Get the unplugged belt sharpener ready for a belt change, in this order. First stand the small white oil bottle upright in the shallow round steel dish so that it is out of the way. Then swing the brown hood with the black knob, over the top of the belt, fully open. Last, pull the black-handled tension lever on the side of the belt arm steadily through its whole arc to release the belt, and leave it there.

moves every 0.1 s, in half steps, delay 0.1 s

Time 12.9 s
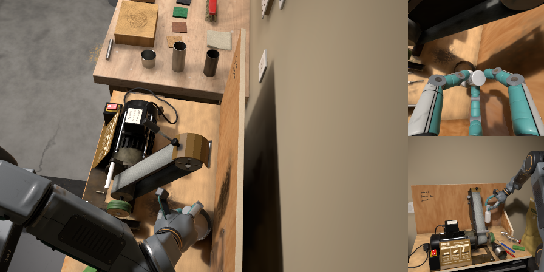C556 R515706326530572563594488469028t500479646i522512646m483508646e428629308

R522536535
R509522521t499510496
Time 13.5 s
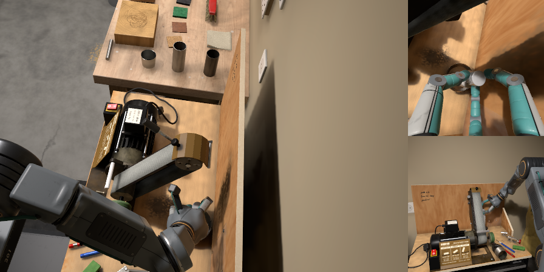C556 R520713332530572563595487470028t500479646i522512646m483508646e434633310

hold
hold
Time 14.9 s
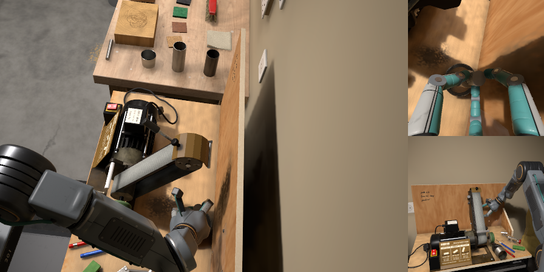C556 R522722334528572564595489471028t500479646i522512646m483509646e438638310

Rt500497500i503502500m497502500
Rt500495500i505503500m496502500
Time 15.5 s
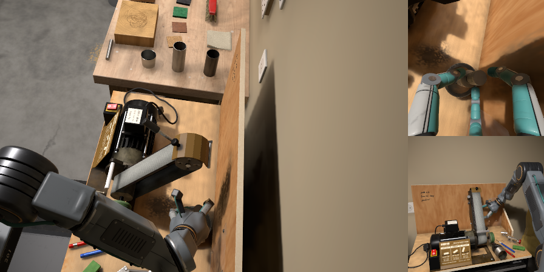C556 R522724334528572564595489471049t500467646i530517647m473514646e439639310

Rm499501500
hold
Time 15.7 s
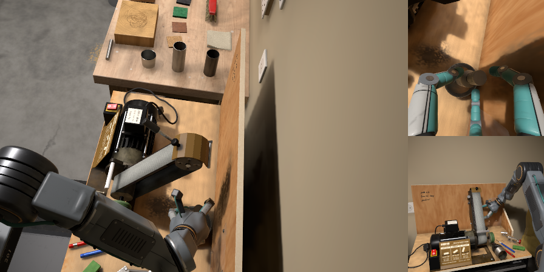C556 R522724334528572564595489471053t500466646i531518646m471516646e439639310

hold
R495490491
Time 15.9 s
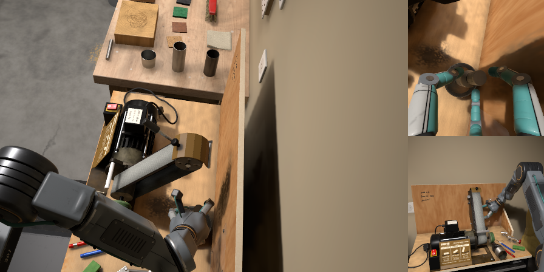C556 R522724334528572564595489471052t500466646i530517646m471516646e439639310

R490476483
R484454470
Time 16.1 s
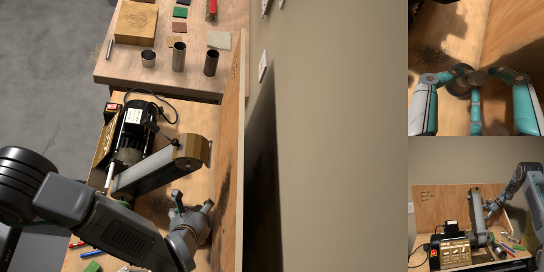C556 R522724334528572564595489471052t500466646i529517646m471516646e439639310

R476438463498502500500t500505500i496498500m504498500
R464414463496512499500
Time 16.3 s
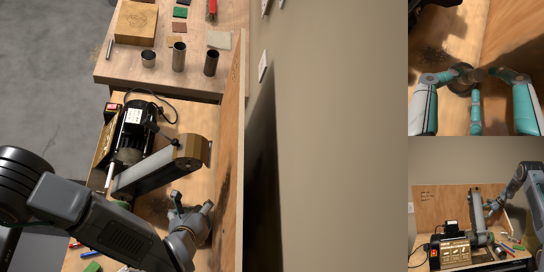C556 R521721332528572564595489471052t500466646i529517646m471516646e437637309

R449394471490524499500i496498500
R433376487486538498500t500504500i496498500m504498500
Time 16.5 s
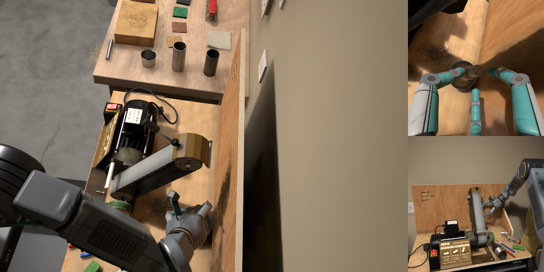C556 R519715329529573563595489469046t500470646i527516646m473515646e434634309

R419366502482548498500t500504500i496498500m504498500
R413366515480554495500i496498500
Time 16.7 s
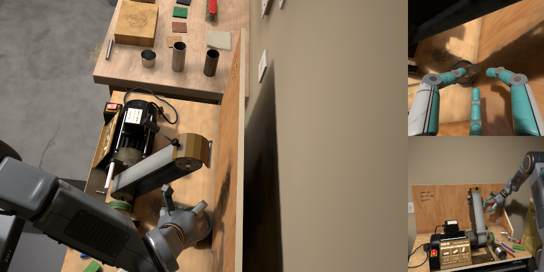C556 R515705327535574557591487461042t500471646i525515646m475514646e424626311

R412370525479556493500t500503499i496497499m504498499
R419382532481554492500t500499500i500499500m500501500
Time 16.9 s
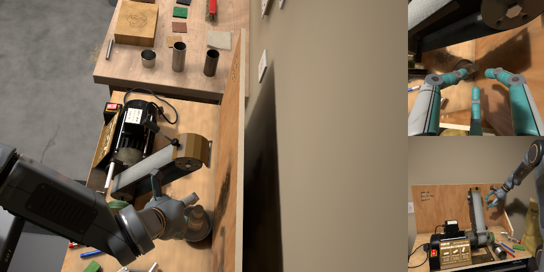C556 R508694327543577548585484449037t500474646i523514646m477513646e411616316

R427394537483550490500t500503499i496497499m504498499
R438408541487544488500t500499501i501500501m499501501
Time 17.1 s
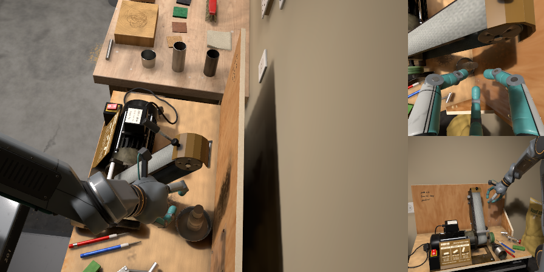C556 R501684329551578536575479438034t500475646i521512646m478512646e397610322

R448420544491538489500t500502499i496498499m503498499
R456430545493534489500t500499501i502501501m499500501
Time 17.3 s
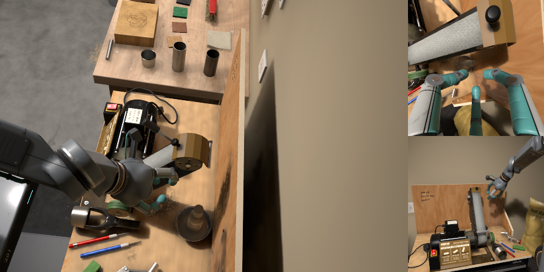C556 R496676332558578525566474430031t500476646i520511646m479512646e385607325

R460438547495532489500
R466444548496528487500
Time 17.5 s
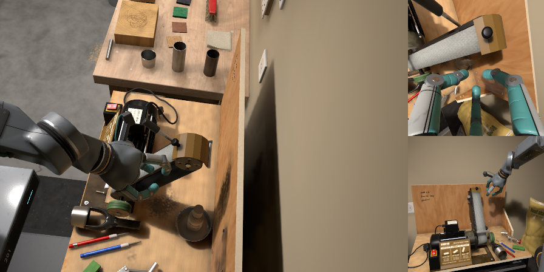C556 R493670335562576518558470424031t500476646i520511646m480512646e377606327

R469448551498526486500i501501500
R473452551500524486500
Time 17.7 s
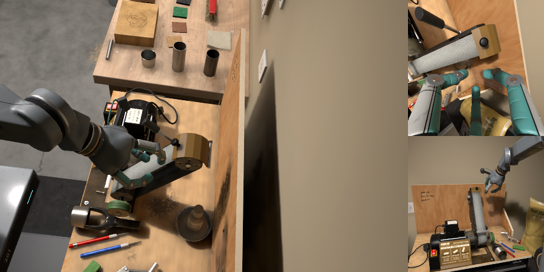C556 R490665339566574511551467420034t500475647i521512647m479512647e371606328

R477456552500524486500
R483462552500524484500
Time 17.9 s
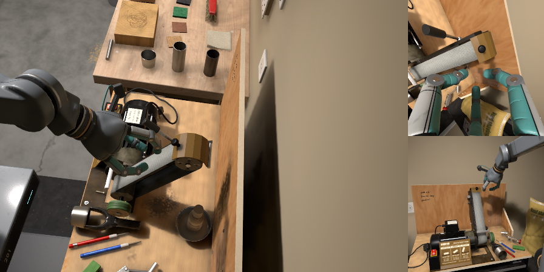C556 R487661343570572506544465417034t500475647i522512647m478512647e367606328

R493468552500524482500
R512484546500522482500
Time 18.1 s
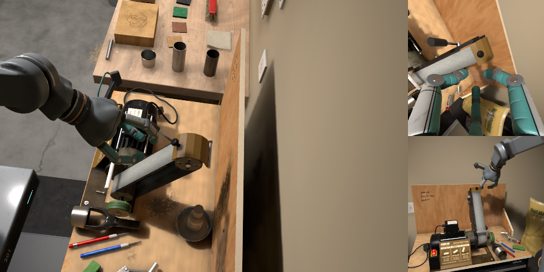C556 R486658347572569502537463415034t500475647i522512646m478512647e365606327

R530502536502518484500
R538518521
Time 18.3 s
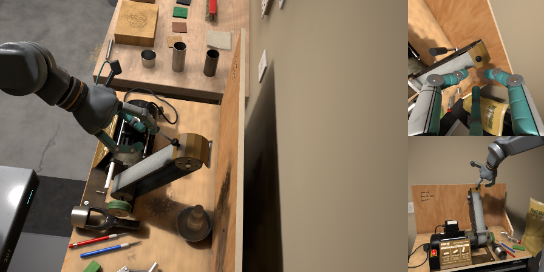C556 R486655351576565497530461413034t500475647i522513646m478512647e365606327

R535524508
R522518501
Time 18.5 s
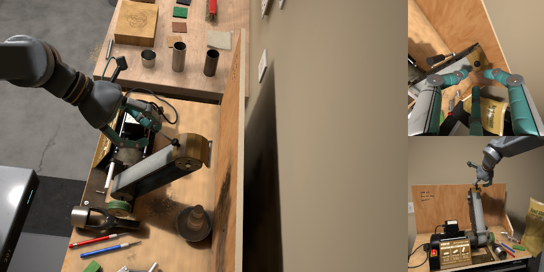C556 R489656354578562494524461411034t500475647i522513646m478512647e368606328

R512512498
hold
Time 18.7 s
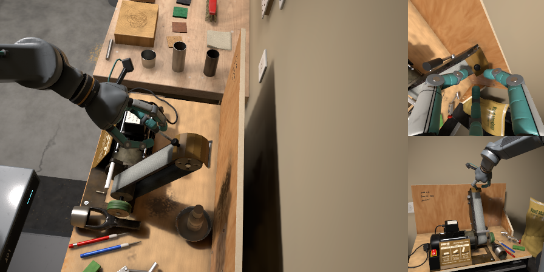C556 R491658354578562494524461411034t500475647i522513646m478512647e370606329

hold
hold
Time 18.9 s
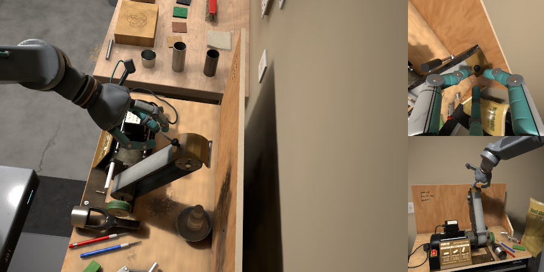C556 R492658354578562494524461411034t500475647i522513646m478512647e371606329

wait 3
R501504496
hold
hold
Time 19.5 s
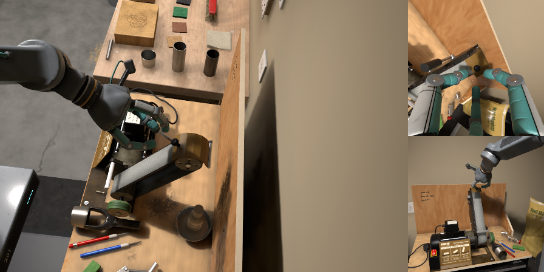C556 R492658354578562494524461411034t500475647i522513646m478512647e371606329

hold
hold
R512512498
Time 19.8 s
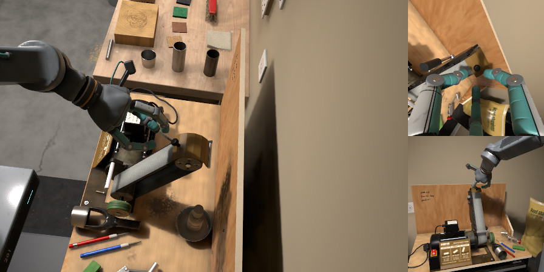C556 R492658354578562494524461411034t500475647i522513646m478512647e371606329

R525522497
R539532497
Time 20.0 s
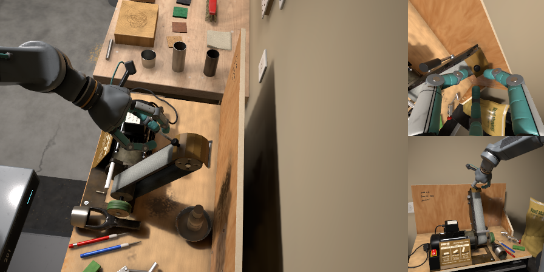C556 R492659354578562494524461411034t500475647i522513646m478512647e371606329

R547538496
R543536495
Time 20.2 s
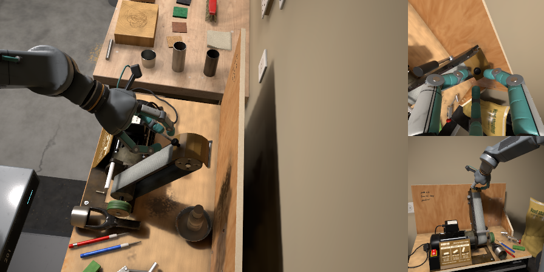C556 R496662354578562494524461411034t500475647i522513646m478512647e374606330

R537532495
R523522497
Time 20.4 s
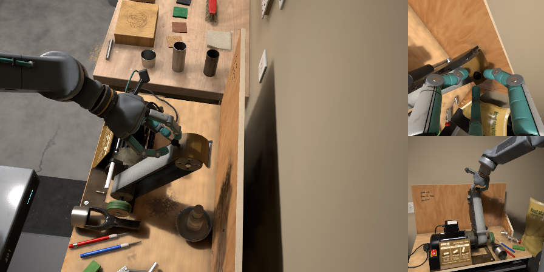C556 R499664353578562494524461411034t500475647i522513646m478512647e378606331

hold
hold
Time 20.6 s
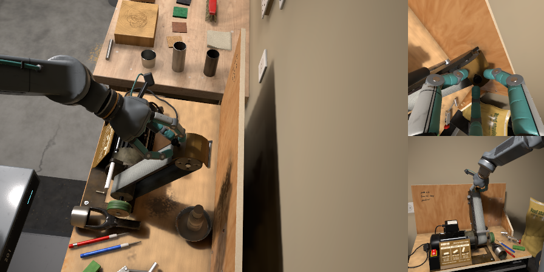C556 R501666353578562494524461411034t500475647i522513646m478512647e380607332

Rt500505500i496498500m505497500
hold
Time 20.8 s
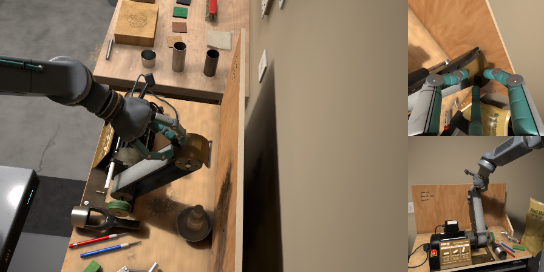C556 R502666353578562494524461411034t500475647i522512646m478512647e381607332

R500502498t500506500i496498500
Rt500505500i496497500m505497500
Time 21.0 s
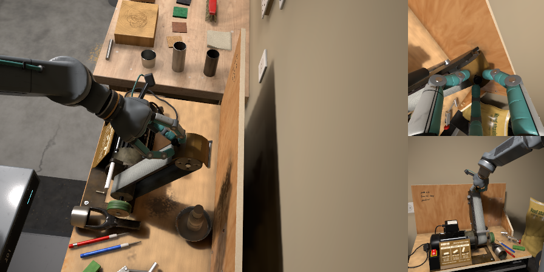C556 R502666353578562494524461411026t500479647i519511647m482510647e381607332

Rt500505500i496497500m505497500
Rt500505500i496497500m505497500
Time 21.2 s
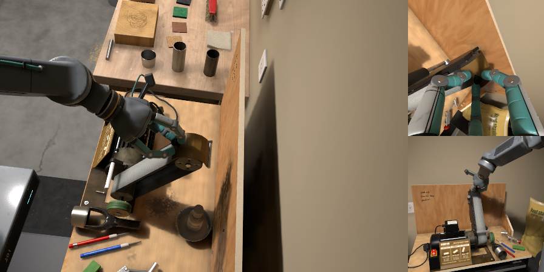C556 R502666353578562494524461411021t500482647i517510647m484509647e381607332

Rt500505500i495498500m505497500
Rt500505500i500500499m505497500
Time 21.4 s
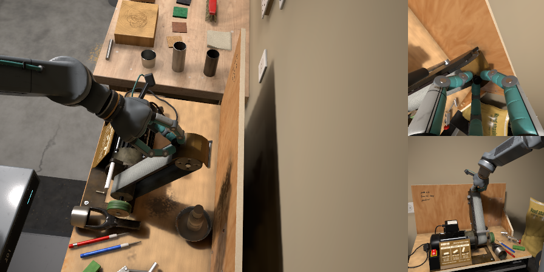C556 R502666353578562494524461411016t500485647i516509647m487507647e381607332

Rt500505500m501500500
Rt500503498i495497497m505498497
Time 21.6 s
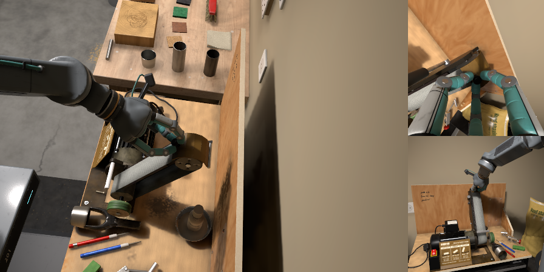C556 R502666353578562494524461411014t500487647i516509647m488506648e381607332

Rt500506496i488494495m509495494
Rt500507495i487493494m511494493
R498500498
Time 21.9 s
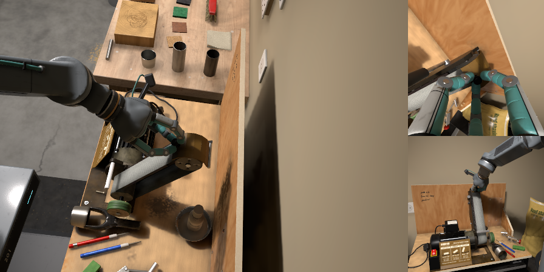C556 R502666353578562494524461411012t500488647i515509646m489506647e381607332

R500494498t500508496i487493494m512495493
R504486499500500502500t500509496i485492493m513494493
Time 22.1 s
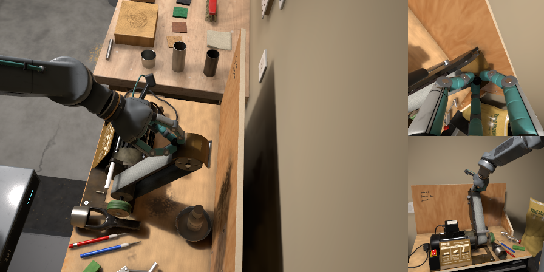C556 R502666353578562494524461411011t500488646i515508646m489505646e381607332

R510478497t500510495m514494492
R514472498499500504500
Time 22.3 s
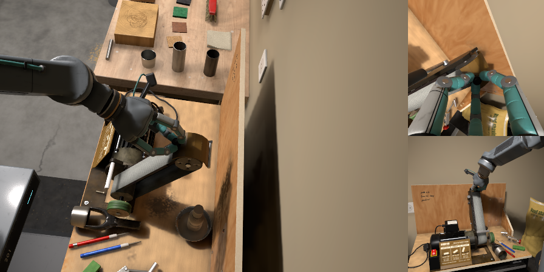C556 R503665353578562494524461411010t500488646i514508646m489505646e381607332

R521470497501498506500
R525468497501498506500i485492492
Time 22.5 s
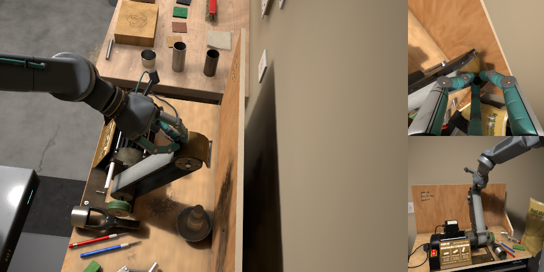C556 R504663353577563493524461411010t500489646i514508647m490505646e382607333

R533466496501500506500
R537468497501500506500
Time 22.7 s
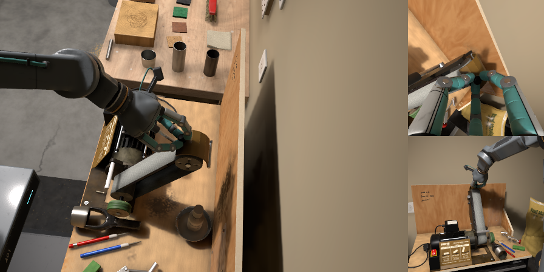C556 R506660353576565494526462411010t500489646i514508647m490505646e384607333

R543470495
R547474494499500504500
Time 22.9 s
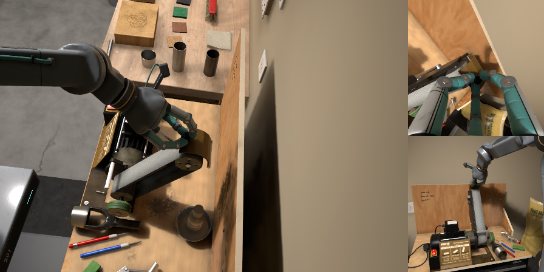C556 R508657353574566494526463411010t500489645i515508647m490505646e386608333

R551478494499500504500t500508496i483492490m514496493
R553482495499500506500
